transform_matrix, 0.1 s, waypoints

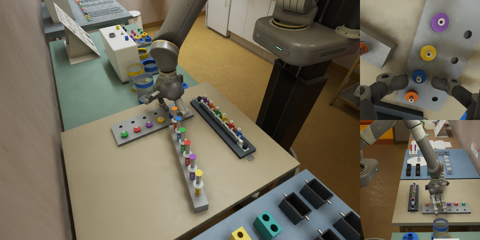R 569 44 34, 0 0 -100, 40 -92 0, 38, tips 0 -32 158, 30 122 159, 0 29 160, -30 125 156. Base. Camera 727 634 599, -22 -68 -70, -94 34 -4
matrix: 0.915 0.403 -0.002 0.569 0.403 -0.915 0.002 0.044 -0.001 -0.003 -1.000 0.034; gripper: 0.038; thumb: 0.000 -0.032 0.158; index: 0.030 0.122 0.159; middle: 0.000 0.029 0.160; ring: -0.030 0.125 0.156
base: 0.000 0.000 0.000

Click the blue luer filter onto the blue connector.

matrix: 0.917 0.398 0.008 0.569 0.398 -0.917 -0.004 0.044 0.005 0.007 -1.000 0.018; index: 0.030 0.126 0.155; middle: 0.000 0.030 0.160; ring: -0.030 0.125 0.157
